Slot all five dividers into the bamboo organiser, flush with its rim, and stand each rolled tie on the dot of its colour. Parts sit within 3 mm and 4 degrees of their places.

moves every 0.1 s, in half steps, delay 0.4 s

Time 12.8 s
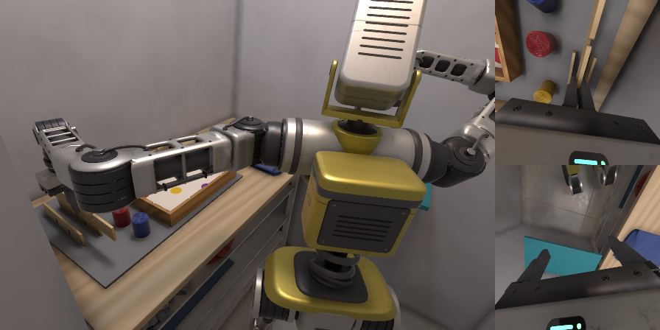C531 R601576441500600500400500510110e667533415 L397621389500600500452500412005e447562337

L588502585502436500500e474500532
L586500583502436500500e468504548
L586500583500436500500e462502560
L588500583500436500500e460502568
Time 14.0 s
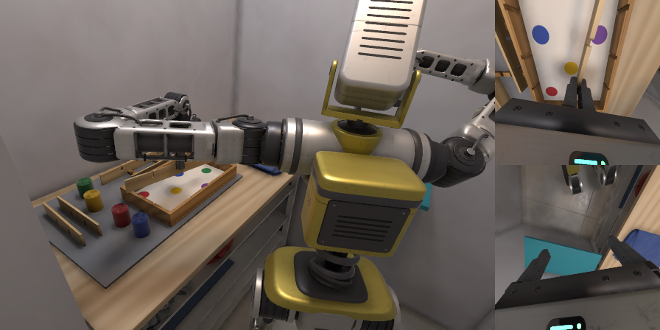C531 R601576441500600500400500510110e667533415 L454621442499600499578500437005e429563375

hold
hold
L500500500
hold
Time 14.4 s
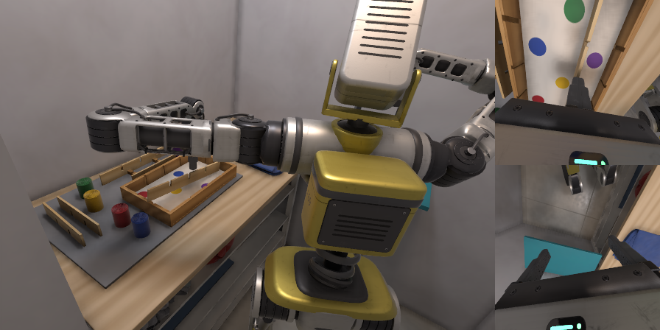C531 R601576441500600500400500510110e667533415 L459626447499600499585500448000e428564383

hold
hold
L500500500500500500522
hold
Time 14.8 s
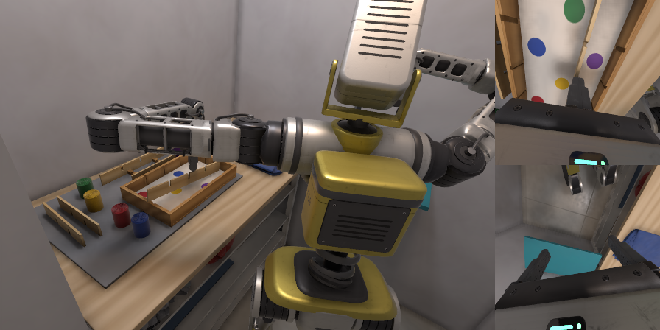C531 R601576441500600500400500510110e667533415 L459627447499600499585500448000e428564383

hold
hold
L498504500497502503500
L496518499486506509500
L494532499480510511500
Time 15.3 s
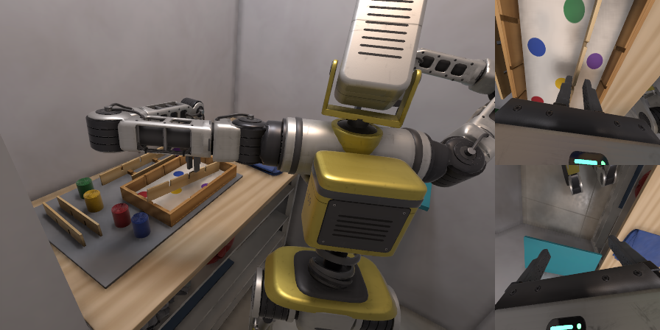C531 R601576441500600500400500510110e667533415 L459627447499600499585500448022e428564383

L493540497487508507500
L495536495
L497520497
hold
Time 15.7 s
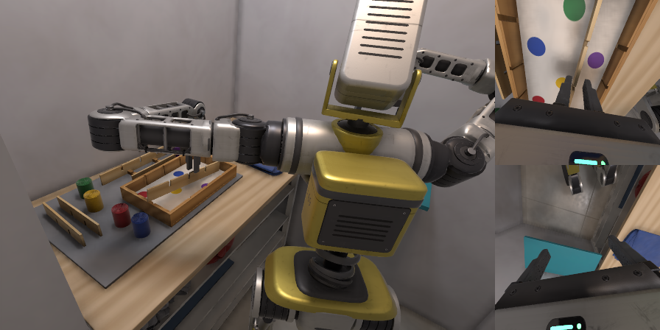C531 R601576441500600500400500510110e667533415 L458629447495600492584500445022e428565389

hold
L500500500500500500478
hold
hold
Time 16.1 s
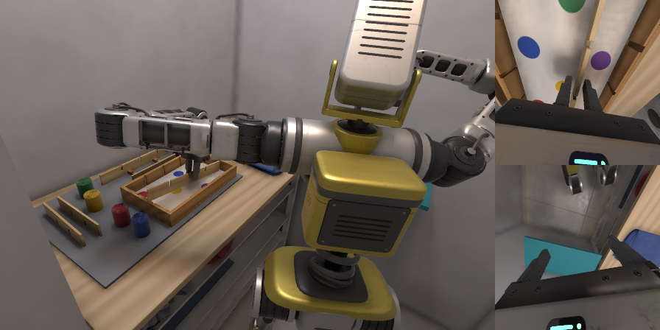C531 R601576441500600500400500510110e667533415 L457635446492599489582500443022e428565390

hold
hold
hold
L502488500505498497500
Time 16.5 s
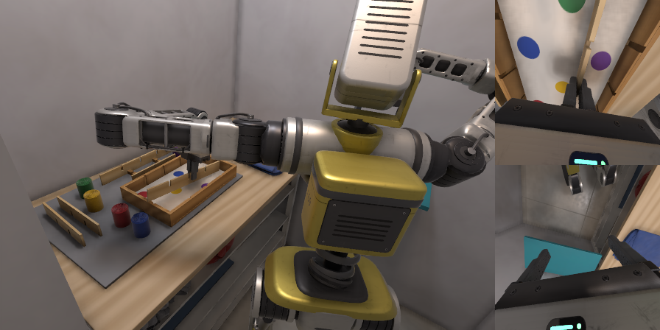C531 R601576441500600500400500510110e667533415 L457635446492599489582500443006e428565390

L502476498509496494500
L502470498509496494500
L502470498509496494500
L502472498509494494500
L502474500509494494500
L503484505
